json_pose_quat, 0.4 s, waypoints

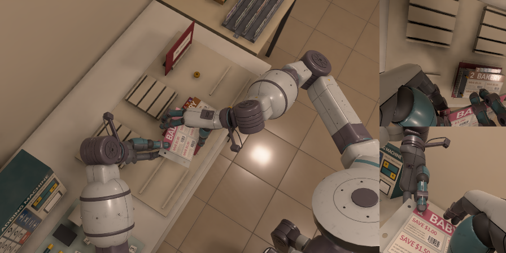R 683 42 183, 26 24 -94, 88 33 33, 119, tips 21 -14 152, 30 130 153, 6 130 154. L 696 128 202, -57 -79 -24, -23 -12 97, 0, tips 22 -47 153, 30 -68 154, 6 -67 154. Base. Camera 413 494 1386, 20 -37 -91, -76 -64 9
{"right": {"position": [0.683, 0.042, 0.183], "rotation": [0.039, 0.551, 0.815, 0.174], "gripper": 0.119, "thumb": [0.021, -0.014, 0.152], "index": [0.030, 0.130, 0.153], "middle": [0.006, 0.130, 0.154]}, "left": {"position": [0.696, 0.128, 0.202], "rotation": [0.598, 0.733, -0.284, -0.155], "gripper": 0.000, "thumb": [0.022, -0.047, 0.153], "index": [0.030, -0.068, 0.154], "middle": [0.006, -0.067, 0.154]}, "base": [0.000, 0.000, 0.000]}

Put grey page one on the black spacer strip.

{"right": {"gripper": 0.110, "thumb": [0.021, -0.007, 0.153], "index": [0.030, 0.120, 0.155], "middle": [0.006, 0.122, 0.154]}, "left": {"position": [0.695, 0.128, 0.202], "rotation": [0.599, 0.732, -0.284, -0.155], "thumb": [0.023, -0.059, 0.149], "index": [0.030, -0.060, 0.151], "middle": [0.006, -0.063, 0.152]}}
